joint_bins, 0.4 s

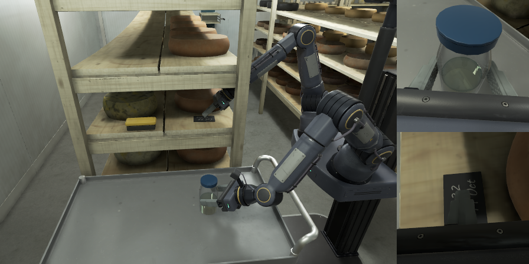R joints -39 32 -37 101 -35 12 44, 612 -167 1043, 71 -2 -70, -9 -99 -6, 0. L joints 10 47 -16 93 100 45 -144, 646 240 918, 74 -52 -43, -58 -82 0, 68. Torso joints 519. Camera 752 930 1569, -9 -87 -49, -100 10 0

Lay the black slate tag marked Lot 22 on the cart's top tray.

127 128 126 129 127 126 129 100 128 128 128 128 128 128 128 134 128
